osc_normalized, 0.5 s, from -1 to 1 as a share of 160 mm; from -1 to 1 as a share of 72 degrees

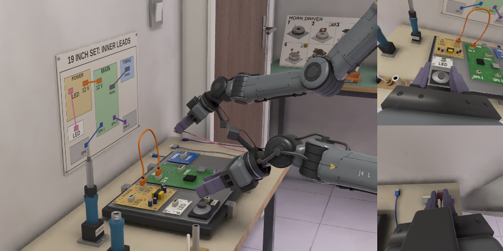R 716 -399 58, 72 -2 -69, 4 -100 7, 17. L 473 177 116, 85 -7 -53, -8 -100 0, 48. Base. Camera 169 1344 645, 27 -91 -30, -96 -28 0

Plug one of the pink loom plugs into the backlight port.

[-0.045, 0.010, 0.771, -0.186, -0.044, 0.155, 1.00, 0.000, 0.000, 0.000, 0.000, 0.000, 0.000, -0.03, 0.000, 0.000, 0.000]
